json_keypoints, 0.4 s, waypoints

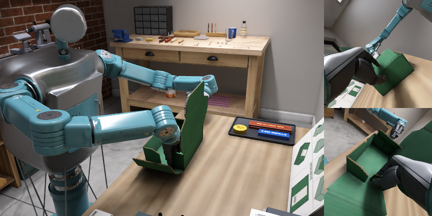R 567 -78 29, -10 1 -99, 10 100 0, 0, tips 17 39 124, 17 50 125, 6 46 61. L 554 135 74, 2 -68 -74, 6 74 -67, 22, tips 15 -22 125, 14 -76 126, 6 -43 74. Base. Camera 884 -814 563, -39 83 -40, 91 41 -4
{"right": {"points": [579.2, -79.1, 147.9, 565.8, -87.6, 28.5, 567.8, -67.7, 28.5], "thumb": [16.7, 38.7, 123.8], "index": [16.8, 50.0, 125.2], "middle": [6.4, 45.7, 60.6]}, "left": {"points": [551.7, 216.5, 162.5, 555.4, 150.9, 59.9, 552.9, 119.8, 88.4], "thumb": [15.3, -22.2, 124.6], "index": [14.0, -75.6, 125.7], "middle": [6.1, -43.4, 74.0]}, "base": [0.0, 0.0, 0.000]}

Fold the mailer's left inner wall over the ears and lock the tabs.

{"right": {"points": [580.5, -80.8, 136.5, 564.6, -89.5, 17.5, 566.5, -69.6, 17.5], "thumb": [19.6, 67.5, 110.4], "index": [22.5, 20.4, 108.7], "middle": [6.3, 45.0, 62.8]}, "left": {"points": [548.4, 176.3, 171.1, 553.1, 134.2, 57.0, 551.3, 99.3, 76.9], "thumb": [15.5, -22.5, 123.9], "index": [15.1, -71.3, 125.5], "middle": [6.0, -43.4, 74.0]}, "base": [0.0, 0.1, 0.000]}
